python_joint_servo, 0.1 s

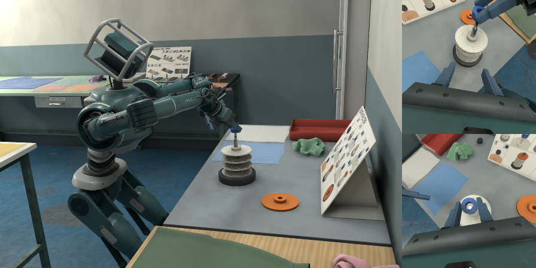R joints 113 34 -101 110 86 -46 33, 500 4 216, 46 53 -71, 76 -65 0, 35. L joints 93 65 -82 135 82 -55 24, 410 115 182, 45 -55 -70, -77 -63 0, 62. Torso joints 281. Base. Camera 823 -1546 712, -27 91 -31, 96 27 -6
right.servo_j([1.976, 0.598, -1.765, 1.911, 1.495, -0.801, 0.580])
right.gripper.move(0.035)
left.servo_j([1.630, 1.139, -1.424, 2.351, 1.438, -0.953, 0.415])
left.gripper.move(0.062)
torso.move(0.281)
base.move(0.000, 0.000, 0.000)

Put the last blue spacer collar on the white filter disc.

right.servo_j([1.960, 0.596, -1.775, 1.917, 1.471, -0.794, 0.592])
right.gripper.move(0.031)
